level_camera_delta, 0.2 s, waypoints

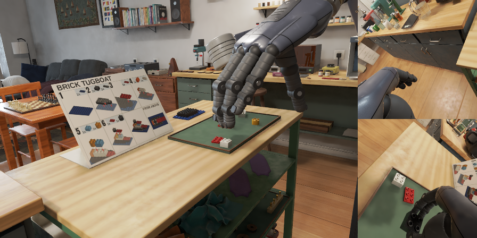R 179 317 1057, 0 100 0, -72 0 -69, 27, tips 15 26 124, 23 68 125, 6 68 125, -10 42 56, -22 42 51. L 106 101 361, 0 100 0, 97 0 26, 96, tips 15 12 123, 21 -106 124, 4 -106 125, -13 -107 122, -28 -104 102. Base. Camera 396, -2 29 96, 100 6 0

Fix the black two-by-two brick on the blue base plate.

R489492533500511500486t502513497i499494499m500493498r500500500l501499501 L500500500500500500500 B500500500
